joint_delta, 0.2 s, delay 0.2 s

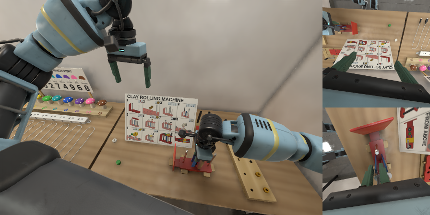R joints 96 24 -95 108 -101 84 -15, 398 -58 129, 0 0 -100, 98 18 0, 17. L joints 121 44 -73 99 -73 115 -120, 440 235 435, 0 0 -100, 0 100 0, 110. Torso joints 485. Base. Camera 135 26 617, 72 24 -65, 31 -95 0

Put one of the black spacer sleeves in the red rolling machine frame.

R530505526514537528503500
